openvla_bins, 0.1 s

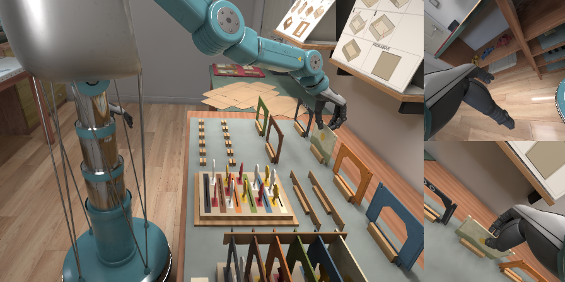R 358 -49 847, 1 87 49, 100 -3 4, 15, tips 15 32 124, 21 62 126, 4 62 125. L -445 -62 1287, -6 87 48, -84 22 -50, 96, tips 15 12 123, 21 -106 124, 4 -106 125. Base. Camera 1317, 5 -87 -49

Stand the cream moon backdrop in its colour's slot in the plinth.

128 128 128 128 128 128 36 128 129 128 128 126 127 128 127 128 128 128 128 128 128 128 255 128 128 128 128 128 128 128 128 128 128 128 128
